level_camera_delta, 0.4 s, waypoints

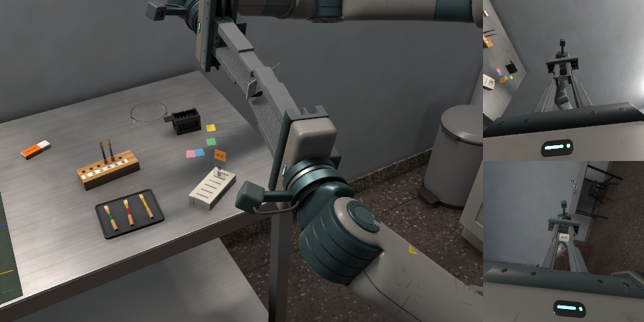R 11 354 610, 41 13 -90, -13 99 9, 25. L 22 357 584, -29 -12 95, 13 -99 -8, 38. Camera 678, -1 64 77, 100 2 0

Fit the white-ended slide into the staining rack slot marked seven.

R500500500500500500497 L500499500500500500494
